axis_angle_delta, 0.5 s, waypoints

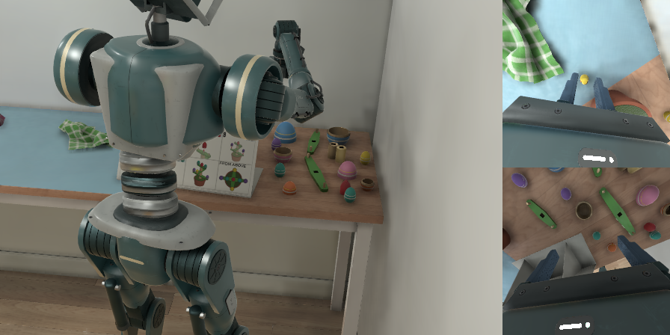R 578 -94 1035, 0 0 -100, 0 -100 0, 110. L 578 433 870, 10 13 -99, 84 -55 1, 30. Base. Camera -1071 -659 1708, 82 33 -47, 39 -92 3

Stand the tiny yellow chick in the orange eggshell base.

left position: -0.6 -1.2 -3.2; rotation: 0.14 0.99 -0.08 0.1
base: 0.0 0.0 0.0
